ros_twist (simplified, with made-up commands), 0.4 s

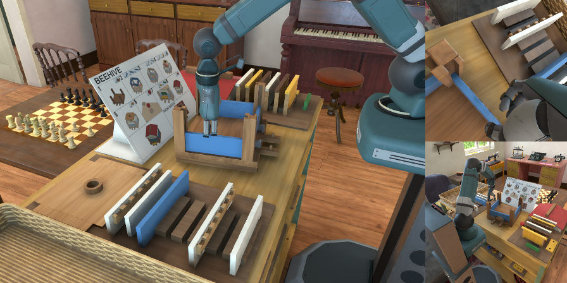R 546 187 155, 19 -57 -80, -22 77 -60, 10, tips 18 49 121, 23 73 95, 5 75 100. Base. Camera 192 964 611, 35 -77 -53, -91 -42 0

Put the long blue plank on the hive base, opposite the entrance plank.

twist: {linear: {x: 0.020, y: 0.134, z: 0.002}, angular: {x: -0.01, y: 0.01, z: 0.66}}
gripper: {position: 0.010}
thumb: {thumb_x: 0.000, thumb_y: 0.000, thumb_z: 0.000}
index: {index_x: 0.000, index_y: 0.000, index_z: 0.000}
middle: {middle_x: 0.000, middle_y: 0.000, middle_z: 0.000}
cmd_vel: {linear: {x: 0.000, y: 0.000}, angular: {z: 0.000}}
